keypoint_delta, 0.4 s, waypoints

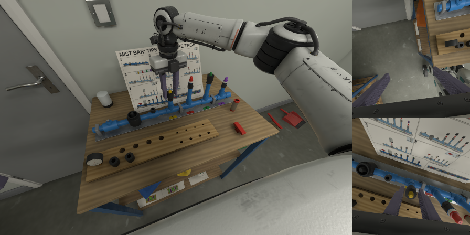R -27 330 432, 0 100 -1, 86 1 51, 41. L -444 277 38, 0 100 0, 95 0 31, 128. Base. Head -18 49. Camera 466, 0 75 66, 100 0 0

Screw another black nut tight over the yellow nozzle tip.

R500500500535500519465500480 L500500500 B500500501
